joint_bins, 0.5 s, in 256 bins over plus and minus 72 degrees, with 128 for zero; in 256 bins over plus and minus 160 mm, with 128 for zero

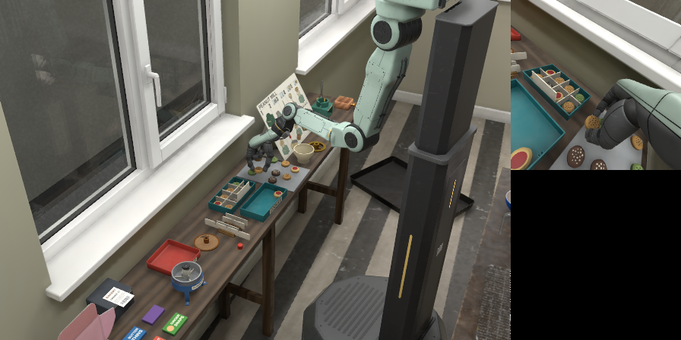R joints 14 7 81 34 -67 -43, 574 14 67, -9 18 -98, 90 43 0, 17, tips 19 31 149, 20 81 150, 8 53 78, -14 50 69. Torso joints 717. Camera -584 1530 1321, 51 -66 -55, -79 -61 -1

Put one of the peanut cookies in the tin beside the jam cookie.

124 141 111 135 97 79 2 128 128 128 128 128 128 128 128 128 128 128 128 128
